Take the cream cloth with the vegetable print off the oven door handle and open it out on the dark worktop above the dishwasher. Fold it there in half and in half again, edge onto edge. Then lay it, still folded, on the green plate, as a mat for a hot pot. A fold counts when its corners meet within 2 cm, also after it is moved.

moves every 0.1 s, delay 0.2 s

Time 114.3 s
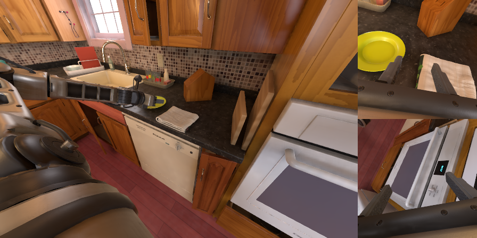C536 R646523208473571565481430568110e605526153 L471574397547546575585500447060e399518309 E539536

hold
hold
L505503501
L511506501
L519511502
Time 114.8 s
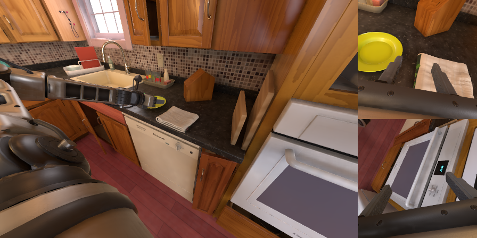C536 R646523208473571565481429568110e605526153 L471574396548546575584500446060e399519309 E539536

L526515503
L529519502
L528521502
L521522501
L513521501
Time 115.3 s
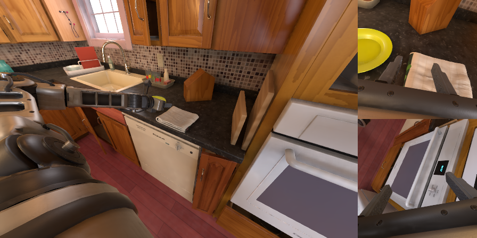C536 R646523208473571565481429568110e605526153 L483582397548546575584500446060e403536316 E539536

L506519500
L501517500e501519497
L499512500e500517496
L499508500e499512496
L500502500e500506498
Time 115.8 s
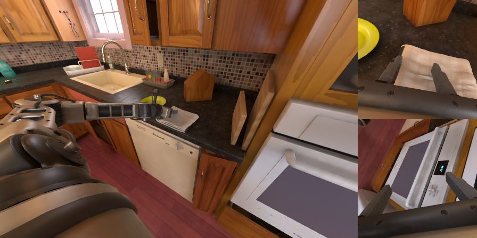C536 R646523208473571565481429568110e605526153 L488592398548546575584500446060e405547316 E539536

hold
L500500500
hold
hold
L500502500
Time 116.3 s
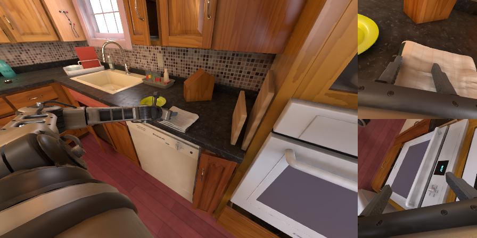C536 R646523208473571565481430568110e605526153 L488594397548546575584500446060e405549316 E539536

L500503500
L500504500
L500504500
L500504500
L500503500
hold
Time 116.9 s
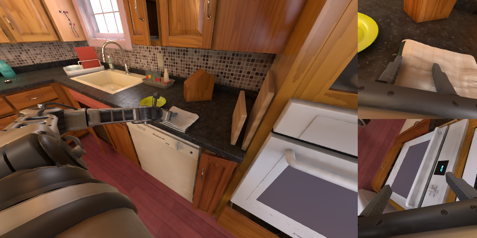C536 R646523208473571565481429568110e605526153 L488595398548546575584500446060e406551315 E539536

L500503500500500500490
hold
L499504500
hold
hold
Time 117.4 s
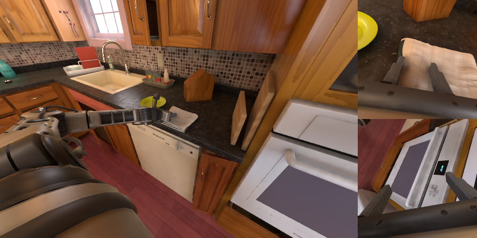C536 R646523208473571565481429568110e605527153 L488596398548545575584500446050e406553315 E539536

L499504500
hold
L499505500499500501500
hold
hold
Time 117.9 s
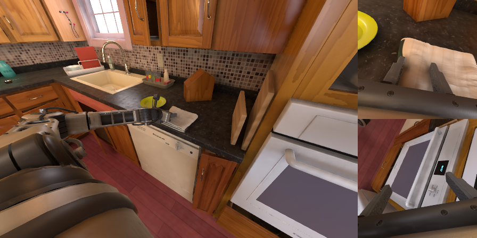C536 R646523208473571565481429568110e605527153 L488596398548545575584500446050e406553315 E539536

L499505500
hold
hold
L499506500
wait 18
L499506500
hold
hold
hold
hold
hold
hold
hold
hold
hold
hold
hold
hold
hold
hold
hold
hold
hold
L499506500499500501490
hold
hold
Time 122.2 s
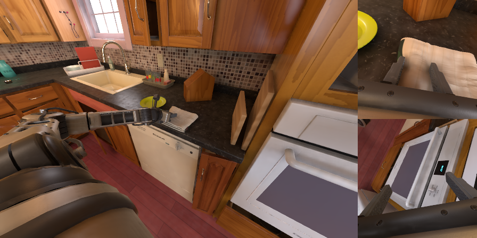C536 R646523208473571565481429568110e605527154 L488596398549545575584499446048e406554315 E539536

L499506500499499501497
hold
hold
L499506501499500502490
L499506501499500502490
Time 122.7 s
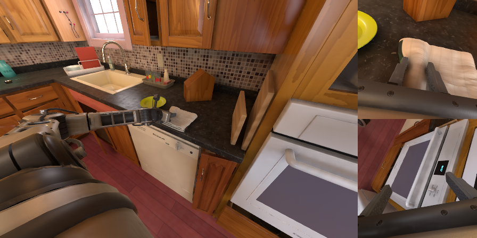C536 R646523208473571565481429568110e605527154 L489596398548545575584499446038e406554315 E539536

L498506500499500501490
hold
L498506500499499501490
L498506500499499501490
L499506500499499501491
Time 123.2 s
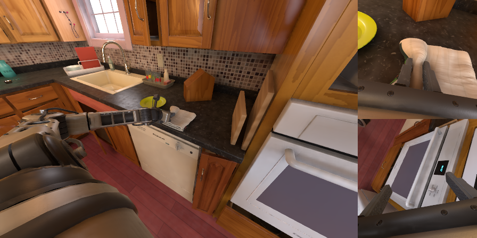C536 R646523208473571565481429568110e605527154 L488596398549545575584500446017e406554315 E539536

L499506500499500501491
L499506500498500501492
L499506500498499501492
L498506500499499501492
hold
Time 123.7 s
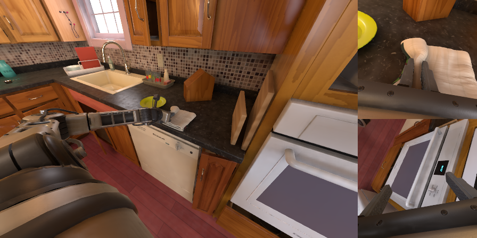C536 R646523208473571565481429568110e605527154 L489596398548545575584499446015e406554315 E539536

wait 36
L499504500
L498501501498499500500e500502499
L497497502497498499500e500500500
L497492504497498499500
L496487508498499498500
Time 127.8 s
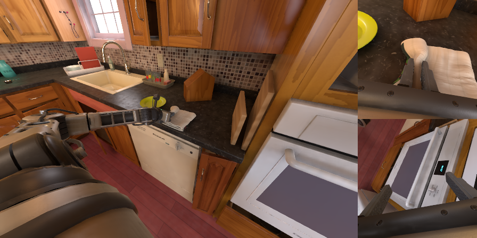C536 R646523208473571565481429568110e605527153 L488596398548545575585498447015e406554314 E539536

L495485513498499497500
L494486518498500498500
L492488521498501498500
L489490524499501498500
L487493524499501498500
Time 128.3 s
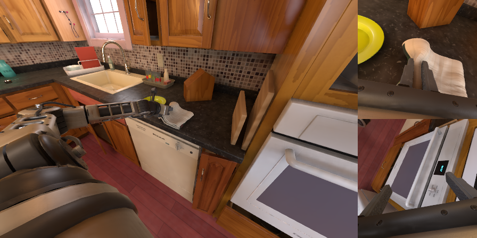C536 R646523208473571565481429568110e605526153 L486589404549547573585493448015e406548317 E539536

L487495522
L489497518
L492499513
L495500508
L498500504
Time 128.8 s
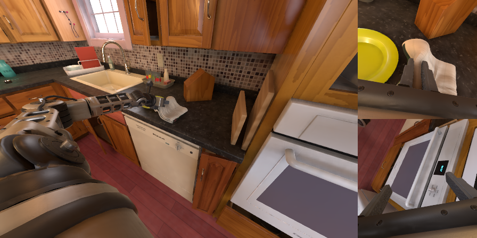C536 R646523208473571565481429568110e605526153 L479586415551547572584491447015e408547319 E539536

hold
L500500500500500499500
hold
hold
L498500502
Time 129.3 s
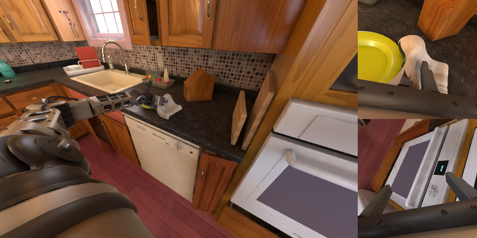C536 R646523208473571565481429568110e605526153 L478586417551547572584491447015e409548320 E539536

L494500505
L489500509
L484500512
L481500516499499500500
L478500518
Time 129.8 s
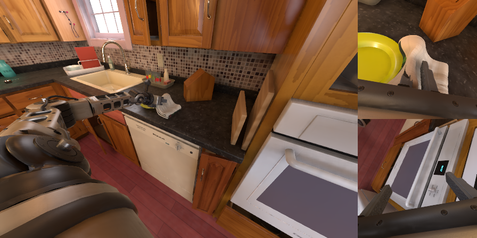C536 R646523208473571565481429568110e605526153 L475586420551547572584491447015e409547320 E539536

L477500519500499499500
L477501519
L477503518500498500500
L477504517
L478505516500498500500
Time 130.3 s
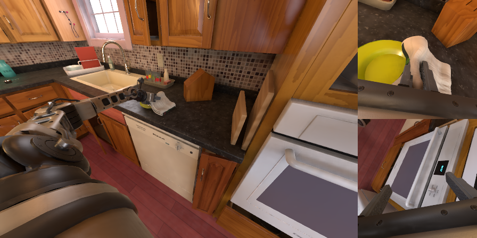C536 R646523208473571565481429568110e605526153 L463587430550547573585490448015e413552322 E539536

L479506515500497500500
L480506513
L481506512
L484507510500499501500
L487508509
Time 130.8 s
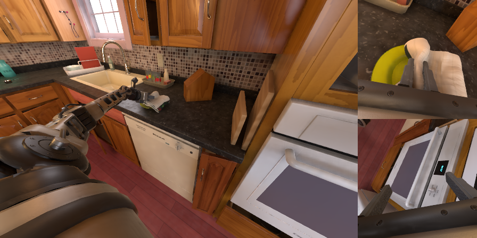C536 R646523208473571565481429568110e605526153 L451590438548547574586491450015e421557326 E539536

L488507507501499501500
L491506505
L493505504
L495505503
hold
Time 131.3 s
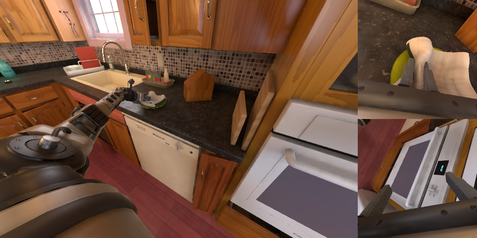C536 R646523208473571565481429568110e605526154 L445593441547546575586492450015e428557330 E539536

hold
L500501501500499500500
hold
hold
hold
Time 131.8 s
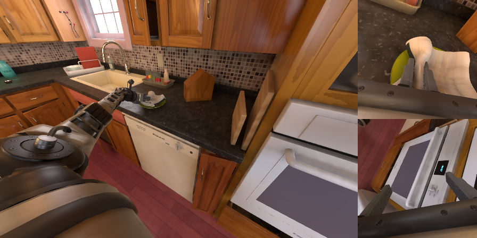C536 R646523208473571565481429568110e605526153 L445593442547546575586492450015e428557330 E539536

L500500500
hold
hold
hold
hold
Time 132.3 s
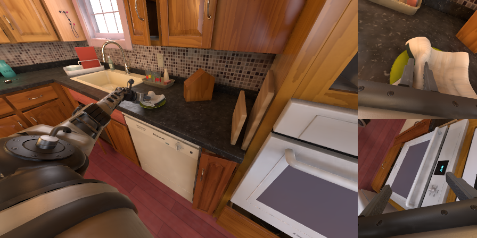C536 R646523208473571565481429568110e605526153 L445592442547546575587492451015e428557329 E539536

L498502501
L497504501499500501513
hold
L498502501500500501522
L498499501500500500500
L499497500500500500508
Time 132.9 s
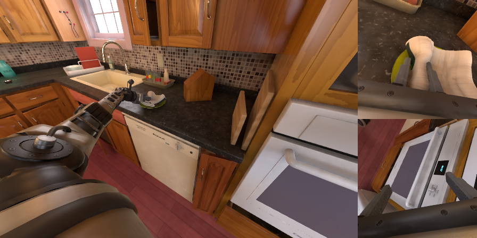C536 R646523208473571565481429568110e605526153 L444593442547547575586493450047e429556330 E539536

L499492498
L498487496
L497481494
L496477491
L496474483500500501500
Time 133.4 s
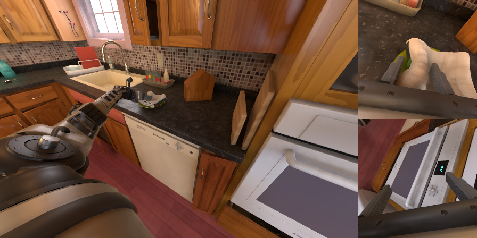C536 R646523208473571565481429568110e605526153 L443588440547547575587493450055e423555327 E539536

L498472473500501502500
L502473467500502502500
L507477466500503502500
L508480466500503503500e482429484
L506480463499502503500e489436481
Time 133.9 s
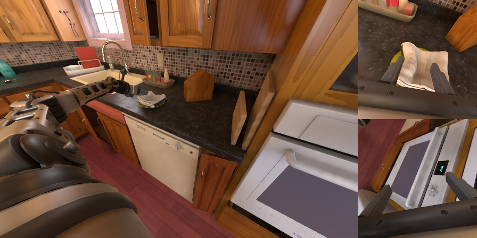C536 R646523208473571565481430568110e605526153 L443574426546548574586496449055e403535316 E539536

L500477459499501503500
L500482464499501503500
L501487475500501502500
L502493487
hold
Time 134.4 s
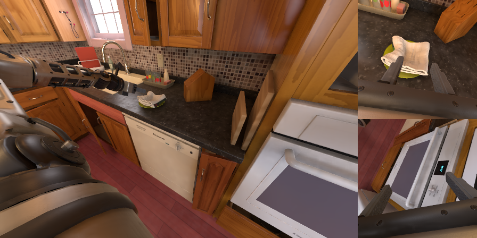C536 R646524208473571565481429568110e605527153 L445564408545551573585500447055e398510305 E539536

hold
hold
L500500500
L500500500500500500497
L504504503
L509508507499500501500
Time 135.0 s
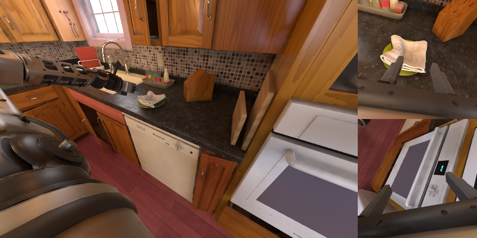C536 R646523208473571565481430568110e605527153 L445564407545551573585500447055e398509303 E539536

L515515512499501501495
L521520516499500501500
L523522517498500501496e515514524
L520521515498500501500e513517521
L517519513499500501500e513514518
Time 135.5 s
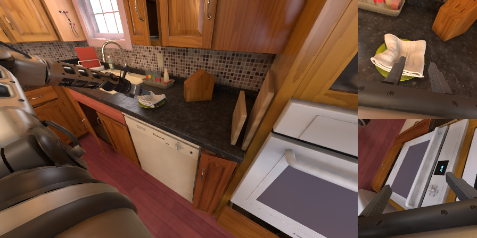C536 R646523208473571565481430568110e605527153 L454572413545554571584501446043e404513313 E539536

L515518512499500501500e513514517
L513520510
L509522508
L505520505500500500500
L502517502
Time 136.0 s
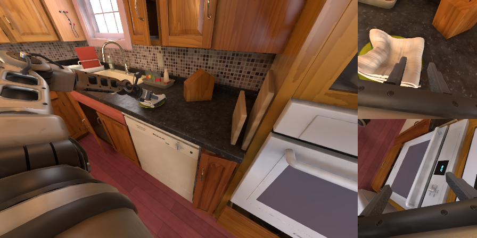C536 R646523208473571565481429568110e605526153 L461583420544556570584501446043e410521322 E539536

L500512501
L500509500
hold
L500501500
hold
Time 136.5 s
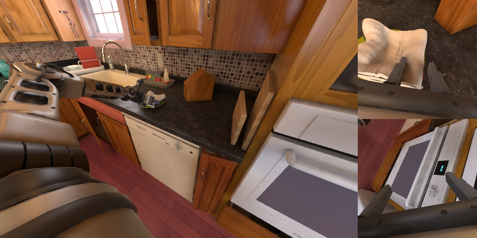C536 R646523208473571565481429568110e605526153 L462589420544556570585501447043e411525323 E539536

hold
L500500500500500500488
hold
L500500500500500500490
hold
hold
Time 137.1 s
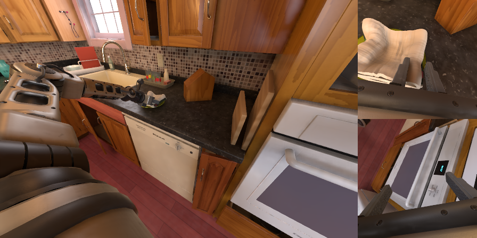C536 R646523208473571565481430568110e605526153 L462589420544556570585500447022e411525323 E539536

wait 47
L500500500500500500490
hold
hold
L500500500500500500497
hold
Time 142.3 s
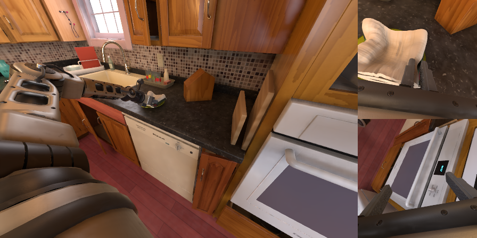C536 R646523208473571565481429568110e605526153 L462589420544556570584500447012e411525323 E539536

hold
L500501500500500500495
L500501500500500500495
hold
hold
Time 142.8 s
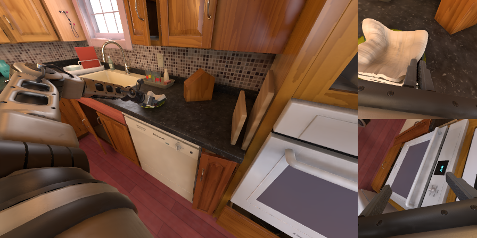C536 R646523208473571565481429568110e605526153 L462589420544555571584501446006e411526323 E539536

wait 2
L501498499
L503496499
L506495499
L508496498
L509498497
L509499497
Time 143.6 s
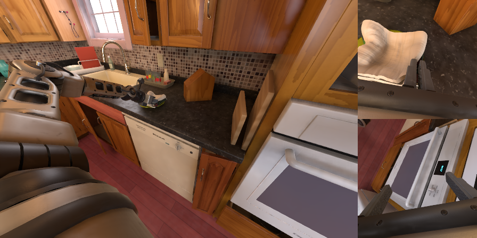C536 R646523208473571565481430568110e605526153 L463587420544555571584501446005e412523324 E539536

L507500497
L505500498
L503500499
hold
hold
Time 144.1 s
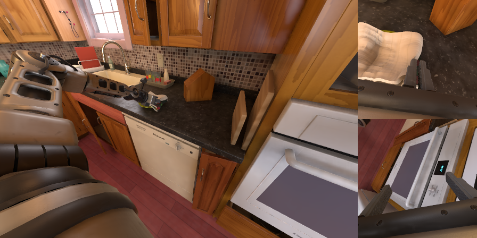C536 R646523208473571565481429568110e605526153 L467587419544555571584501447005e415519325 E539536

hold
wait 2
L499497501
L498494501
L497489502
L496486503
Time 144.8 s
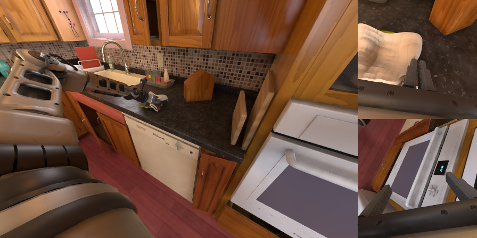C536 R646523208473571565481430568110e605526153 L467586419544555570584501446005e414519324 E539536

L495483504
L494482504
L494482505
L493482505
L491481506
